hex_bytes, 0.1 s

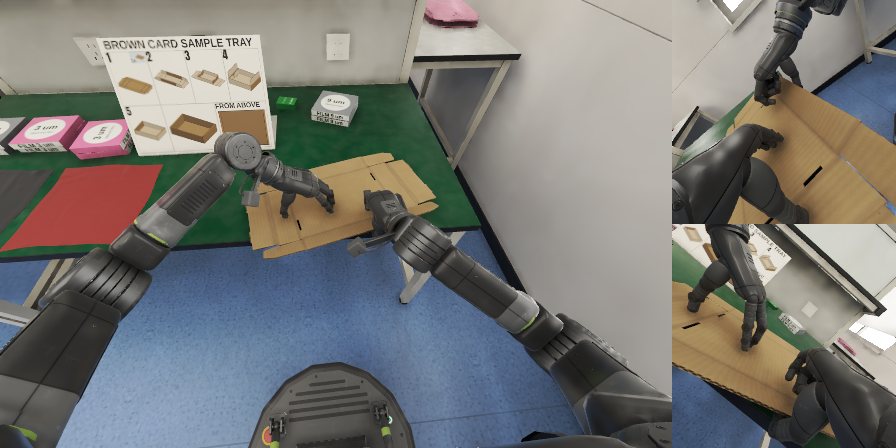R 91 493 365, -8 94 34, -21 -35 91, 20, tips 17 22 106, 17 71 108, 6 44 74, -10 40 66, -21 39 60. L -64 497 389, 5 100 2, -99 6 -16, 96, tips 15 9 123, 21 -106 124, 2 -106 126, -13 -107 122, -28 -104 102. Base. Head -6 46. Camera 529, 1 82 58, 100 -1 0

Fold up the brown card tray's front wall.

800800800800800800F25800800800800800800800800800800800800800800800800800800800800800000800800800800800800800800800800800800800800800800800800800800
